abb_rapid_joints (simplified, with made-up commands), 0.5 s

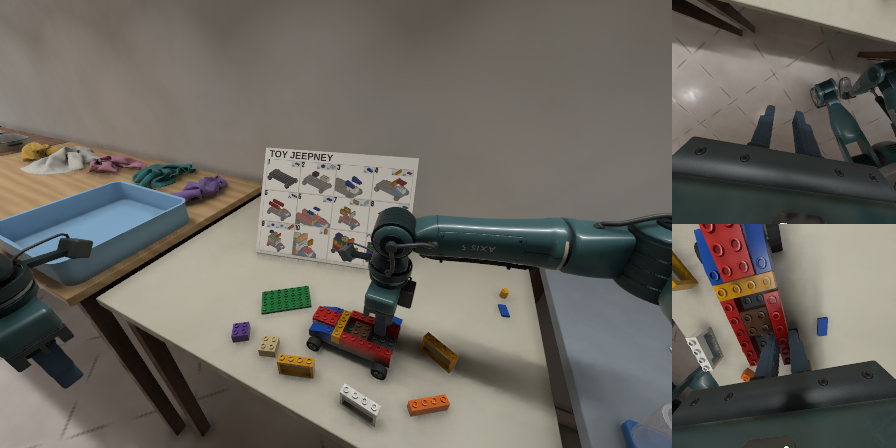R joints 87 35 -95 103 -94 84 7, 443 -122 56, 0 0 -100, 88 -48 0, 14. L joints 114 80 -107 127 97 -93 14, 340 326 149, 0 0 -100, -53 -85 0, 26. Torso joints 289. Base. Camera 118 -7 489, 84 -7 -53, -8 -100 0
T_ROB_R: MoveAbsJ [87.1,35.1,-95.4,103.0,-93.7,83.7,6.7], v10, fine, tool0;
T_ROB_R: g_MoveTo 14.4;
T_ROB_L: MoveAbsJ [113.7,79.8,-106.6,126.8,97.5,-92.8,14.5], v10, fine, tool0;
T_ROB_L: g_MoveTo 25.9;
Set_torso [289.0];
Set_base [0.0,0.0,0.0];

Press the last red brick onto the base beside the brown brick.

T_ROB_R: MoveAbsJ [86.9,34.8,-95.5,103.0,-93.9,83.6,7.6], v10, fine, tool0;
T_ROB_R: g_MoveTo 0.4;
